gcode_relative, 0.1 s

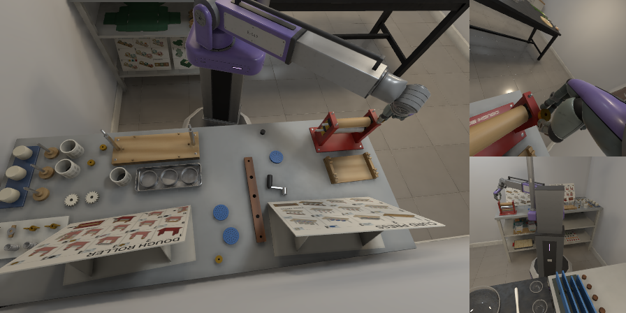R 311 704 1046, 0 1 -100, -73 68 0, 16, tips 14 29 122, 25 60 122, 7 61 123, -8 29 64, -17 31 56. Base. Camera 903 176 1705, -44 -1 -90, -16 98 7

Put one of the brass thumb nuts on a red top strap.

G91 G1 X0.6 Y0.2 Z-1.3 A0.0 B0.0 C0.0 S1.2
